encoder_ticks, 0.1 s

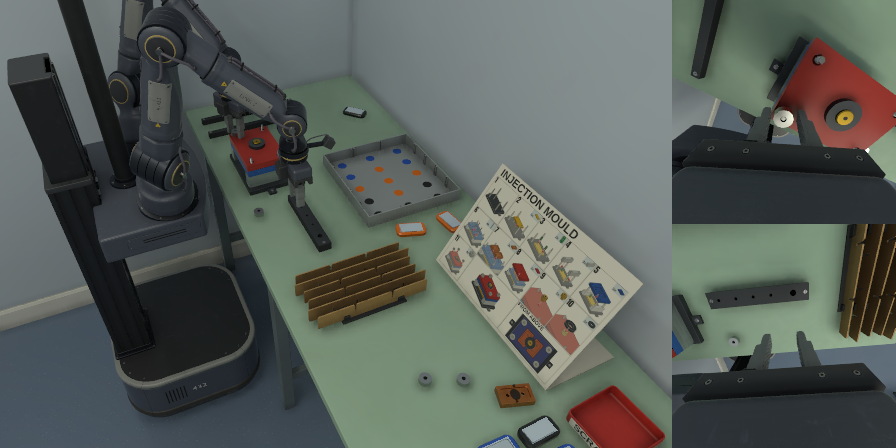R joints -40 15 -65 115 -7 50 -20, 354 -346 156, 0 0 -100, 0 -100 0, 36. L joints -47 26 -20 127 -14 40 66, 312 73 112, 0 0 -100, 43 -90 0, 37. Torso joints 502. Base. Camera 3 -1388 1058, 30 68 -67, 92 -40 0
1598,2214,1308,3359,1972,2617,1819,36,1509,2343,1826,3488,1885,2499,2804,37,502,0,0,2048

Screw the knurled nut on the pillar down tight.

1598,2214,1308,3360,1972,2617,1819,36,1438,2358,1741,3488,1947,2491,3080,37,502,0,0,2048
